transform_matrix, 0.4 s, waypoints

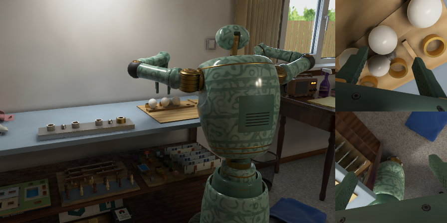R 459 -369 171, 0 1 -100, -33 -94 -1, 110. L 541 255 121, -1 -1 -100, 65 76 -1, 68. Base. Camera -1203 734 522, 92 -27 -28, -28 -96 1
right matrix: 0.943 -0.334 -0.002 0.459 -0.334 -0.943 0.006 -0.369 -0.004 -0.005 -1.000 0.171; gripper: 0.110
left matrix: -0.762 0.647 -0.007 0.541 0.647 0.762 -0.009 0.255 0.000 -0.012 -1.000 0.121; gripper: 0.068
base: 0.000 0.000 0.000

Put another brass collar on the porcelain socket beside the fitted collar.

right matrix: 0.943 -0.334 -0.002 0.459 -0.334 -0.943 0.007 -0.369 -0.004 -0.006 -1.000 0.171
left matrix: -0.720 0.694 -0.003 0.624 0.694 0.720 -0.010 0.151 -0.005 -0.010 -1.000 0.107
